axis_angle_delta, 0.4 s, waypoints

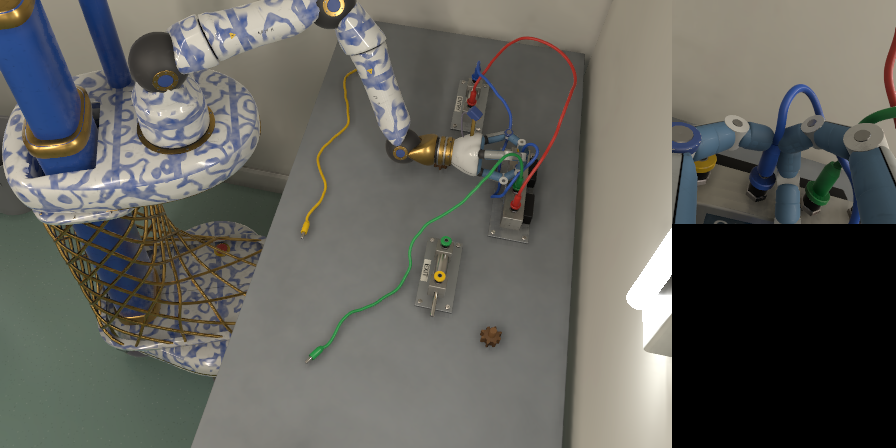R 751 -185 89, 93 -36 8, -35 -93 -15, 3, tips 0 -17 133, 7 -1 131, 0 4 132. Base. Camera 243 -1046 1174, 8 57 -82, 99 -14 0

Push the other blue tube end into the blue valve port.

position: 0.1 -0.1 -1.7; rotation: -0.26 0.96 -0.06 0.7; gripper: 3.1; thumb: 0.0 2.8 -2.5; index: -3.3 -1.4 -3.9; middle: 2.7 -2.0 -4.2
base: 0.0 0.0 -0.1
